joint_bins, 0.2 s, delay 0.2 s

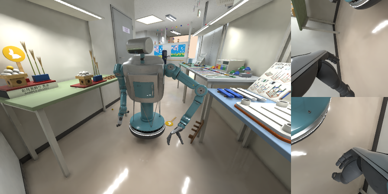R joints -21 10 -8 94 -32 -45 7, 153 -334 269, -40 -57 -72, 80 16 -57, 24, tips 15 27 124, 21 66 125, 4 66 126. L joints 67 60 -121 89 -90 -33 99, 444 311 344, 60 11 -79, -19 98 0, 96, tips 15 12 123, 21 -106 124, 4 -106 125. Torso joints 18. Base. Camera 1161 185 1036, -92 -16 -37, -17 99 -1

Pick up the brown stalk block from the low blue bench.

128 128 128 128 128 128 128 63 128 128 128 128 128 128 128 128 128 128 128 128 128 128 128 128 255 128 128 128 128 128 128 128 128 128 128 131 123 143
